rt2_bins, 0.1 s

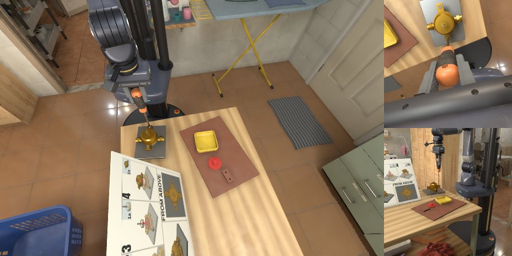R 405 166 1085, -2 0 -100, 16 -99 0, 31. Base. Camera 774 362 1507, -53 -3 -84, -7 100 0

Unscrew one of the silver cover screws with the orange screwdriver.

0 128 128 129 128 127 87 205 128 128 128
